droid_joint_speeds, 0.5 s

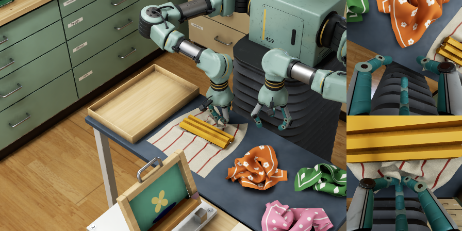R joints 94 22 -105 122 -116 90 13, 355 -56 18, -8 0 -100, -50 -86 5, 13, tips 0 -21 141, 3 -9 144, -6 -10 145. L joints 104 38 -97 135 -112 100 34, 344 140 106, -1 -1 -100, 86 -51 0, 60, tips 0 38 147, 33 -19 146, -33 -19 147. Torso joints 298. Base. Camera 1498 855 1324, -53 -53 -66, -68 73 -5

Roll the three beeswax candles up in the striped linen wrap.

[0.00, 0.00, 0.00, -0.02, 0.01, 0.00, -0.02, 0.70, 0.000, 0.004, -0.003, -0.004, -0.002, -0.008, 0.003, -0.003, -0.009, 0.00, 0.00, 0.00, 0.00, 0.00, 0.00, 0.00, 0.57, 0.000, 0.000, 0.000, 0.000, 0.000, 0.000, 0.000, 0.000, 0.000, 0.000, 0.000, 0.000, 0.000]
